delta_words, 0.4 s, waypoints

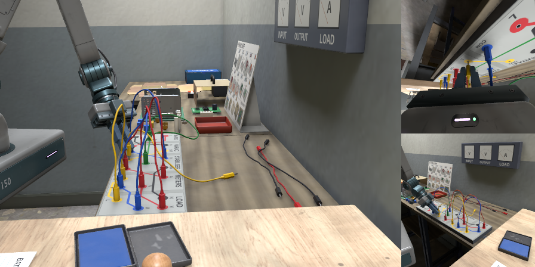R -192 296 971, 42 77 -49, 73 5 69, 11. Base. Camera 354, 0 26 96, 100 1 0

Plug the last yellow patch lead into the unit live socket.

R right 1 down 11 close 4 B500500500
